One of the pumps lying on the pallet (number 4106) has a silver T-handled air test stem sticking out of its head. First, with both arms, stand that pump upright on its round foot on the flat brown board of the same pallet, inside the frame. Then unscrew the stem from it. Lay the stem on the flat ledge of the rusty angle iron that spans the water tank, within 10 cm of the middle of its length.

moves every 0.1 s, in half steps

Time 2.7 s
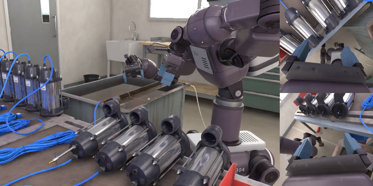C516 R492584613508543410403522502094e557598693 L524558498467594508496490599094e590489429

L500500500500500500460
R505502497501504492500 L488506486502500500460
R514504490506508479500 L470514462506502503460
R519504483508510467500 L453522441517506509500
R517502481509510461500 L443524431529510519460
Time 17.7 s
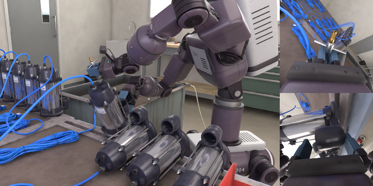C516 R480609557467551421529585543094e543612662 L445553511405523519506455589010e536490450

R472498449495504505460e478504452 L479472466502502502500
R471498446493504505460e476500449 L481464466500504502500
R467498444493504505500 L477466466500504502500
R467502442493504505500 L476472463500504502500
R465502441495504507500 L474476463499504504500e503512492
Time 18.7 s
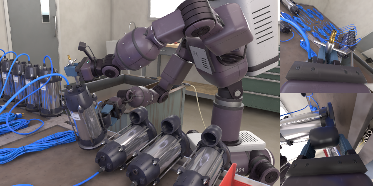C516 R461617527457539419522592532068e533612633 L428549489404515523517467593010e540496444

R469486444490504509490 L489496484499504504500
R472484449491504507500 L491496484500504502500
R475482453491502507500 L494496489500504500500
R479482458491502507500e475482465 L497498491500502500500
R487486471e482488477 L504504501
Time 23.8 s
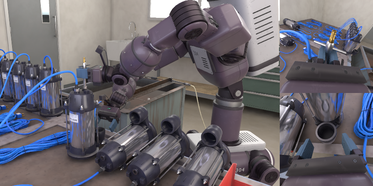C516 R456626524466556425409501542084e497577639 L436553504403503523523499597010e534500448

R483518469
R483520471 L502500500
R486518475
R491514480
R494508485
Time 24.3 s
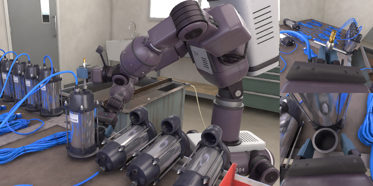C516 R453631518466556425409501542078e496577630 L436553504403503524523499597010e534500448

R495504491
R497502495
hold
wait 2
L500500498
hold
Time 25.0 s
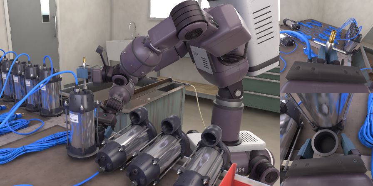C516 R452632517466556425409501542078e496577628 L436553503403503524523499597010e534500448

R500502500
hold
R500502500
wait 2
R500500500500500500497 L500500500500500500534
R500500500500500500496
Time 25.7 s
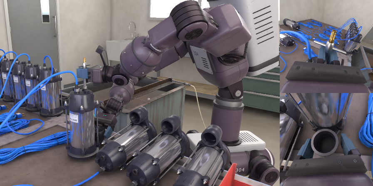C516 R452632517466556425409501542078e496577628 L436553503403503524524499597010e535500448

hold
hold
R500500500500500502497
hold
R502500500500500500497
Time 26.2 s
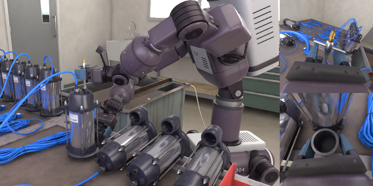C516 R452632517465556425409500542068e497578628 L436553503403503524524499597044e535500448

L500500500
R500500500500500500497
hold
R500500500500500500497
hold
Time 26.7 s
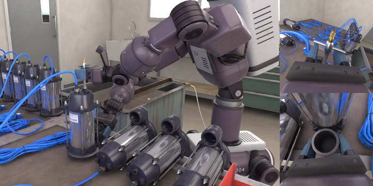C516 R453632517465556425409500542064e497578628 L436553503403503524524499597044e535500448

hold
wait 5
L517500497
L546498490e528490478
L573494490499492504500e540496466
L584484498496478510500e533502473
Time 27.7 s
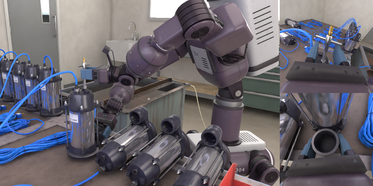C516 R453632517466556425409500542064e496578628 L445553502402502522522500598044e539499444

L568476507499462504500
L538466513505448493500
L513466516513440482500e461488536
R498500502 L496466513531442473500e468508523
L483468503550444466500e474504522
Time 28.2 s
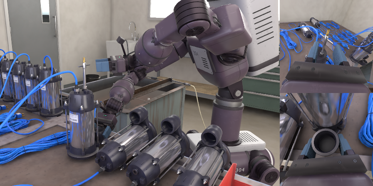C516 R453632517466556424409501542064e496578628 L454545504403512479478491597044e536497447

R498500500 L474464498559452463500
L468470499564466456500
L466478494569476451500e504514490
L469484491566484446500e501542482
L475492492558492443500e496536489
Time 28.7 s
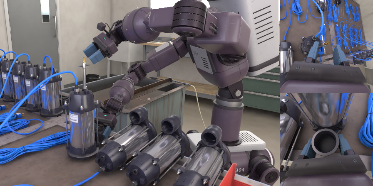C516 R453632517466556425409500542064e497577628 L446538503428564474440461570044e534499448

L479492492551498440500
L485496495543500438500
L490502496531502436500
L496506497521502437500
L500508500513496445500
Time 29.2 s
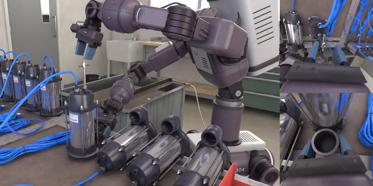C516 R453632517466556424409500542064e496577628 L443537501475597501421480558044e527502455

L502510500506490454500
L504508499499490469500
hold
hold
hold
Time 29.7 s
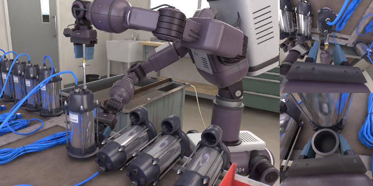C516 R453632517466556424409500542064e496577628 L443539501498600502416497554044e521503462

L498502500500500500500
hold
R500500500500500500490 L500504500500500500490
R500500500500500500490 L500512502
R500500500502500500490 L500522502498500498500e497502504
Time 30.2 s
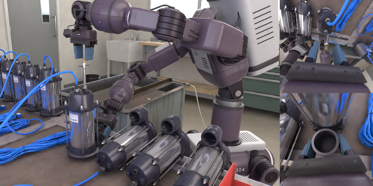C516 R453632517466556424409501541064e496577628 L443540502498600502416497554044e521504462

L500528502496498497500
L500526502
R500500500500500502500 L500526502
L500522500
L500514502
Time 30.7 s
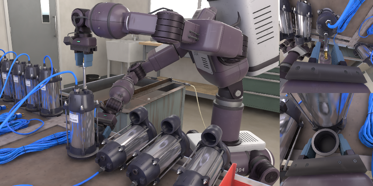C516 R453632517466556424409501541063e496577628 L443547502499600500415499553034e521506462

L500508500
hold
L500502500
hold
hold
L500500500500500498466
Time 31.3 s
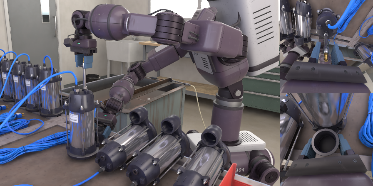C516 R453632517466556424409501541063e496577628 L443548502499600500415499553034e521506462

hold
hold
hold
hold
hold
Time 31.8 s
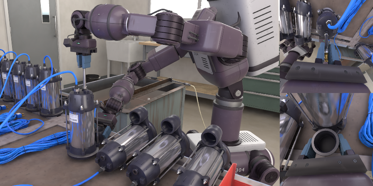C516 R453632517466556424409501541063e496577628 L443548502500600500415500553014e520506462

hold
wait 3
L500500502500490500500
L500500502500458502500
L500500500500422502500e502490500
L500500500500398500500
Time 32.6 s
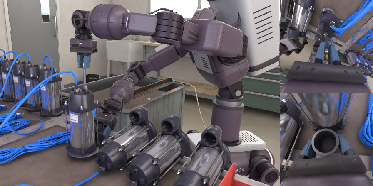C516 R453632517466556424409501541063e496577628 L443548502500600500402500519014e521506462

L498498500502390500500
L500498500502386500500e502490500
L500498500502384500500
L500498500500386500500
L500498500500386500500e502488502
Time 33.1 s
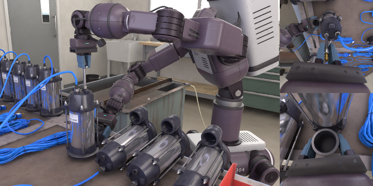C516 R453632517466556424409501541063e496577628 L443548502500600500433500426014e521504463

L500498500500386500500
L500498500500386500500
L500498500500386500500e502488502
L500498500500386500500
L500498500500386500500
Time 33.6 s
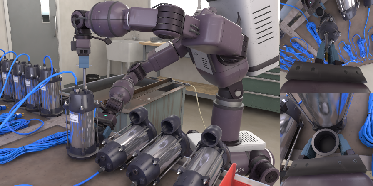C516 R453632517466556424409501541063e496577628 L443548502500600500529500404014e521501463

L500498502500386500500e503486505
L502498500500386502500
L502498502500386502500
L500498500502386500500e501486504
L498498500502386500500
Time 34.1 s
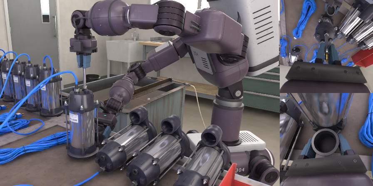C516 R453632517466556424409501541063e496577628 L443548502500600500597500476014e522498464

L500498502500386500500
L500498502500390502500e501486504
Re498498498 L500498502500398502500
L500498500500416502500
L500498500500452500500
